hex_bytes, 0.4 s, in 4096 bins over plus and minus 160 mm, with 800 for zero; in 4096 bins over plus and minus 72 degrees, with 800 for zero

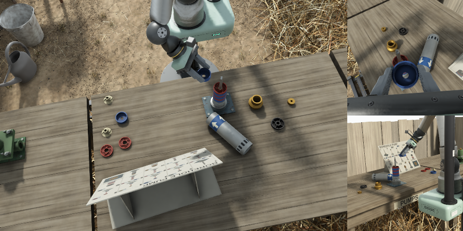R 40 888 615, 66 71 -25, -36 0 -93, 50. Base. Camera 1124, -7 89 45, 100 8 0

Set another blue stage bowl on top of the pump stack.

A1F7439AE80C8097F6B05800800800
